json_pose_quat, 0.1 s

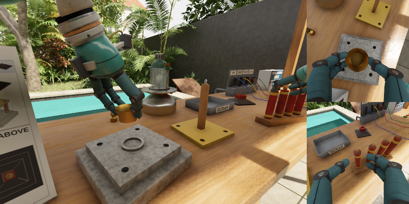R 537 -568 997, 78 -28 -56, -33 -94 1, 40, tips 0 -29 146, 12 28 147, -12 28 147. L 486 -35 988, 27 -36 -89, -80 -60 0, 42, tips 0 30 145, 12 -31 146, -12 -28 146. Base. Head -14 16. Camera 199 -23 1084, 93 -23 -28, -24 -97 0
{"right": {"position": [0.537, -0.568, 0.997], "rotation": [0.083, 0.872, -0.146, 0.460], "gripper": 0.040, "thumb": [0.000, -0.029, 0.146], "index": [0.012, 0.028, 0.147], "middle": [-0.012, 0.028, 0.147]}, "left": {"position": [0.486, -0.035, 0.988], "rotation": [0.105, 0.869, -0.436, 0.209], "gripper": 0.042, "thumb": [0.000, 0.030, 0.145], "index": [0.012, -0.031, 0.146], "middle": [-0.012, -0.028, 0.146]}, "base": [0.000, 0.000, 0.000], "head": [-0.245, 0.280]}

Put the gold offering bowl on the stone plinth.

{"right": {"thumb": [0.000, -0.030, 0.146]}, "left": {"position": [0.486, -0.038, 0.958], "rotation": [0.108, 0.861, -0.451, 0.207], "gripper": 0.027, "thumb": [0.000, 0.017, 0.142], "index": [0.012, -0.018, 0.144], "middle": [-0.012, -0.020, 0.144]}, "head": [-0.244, 0.279]}
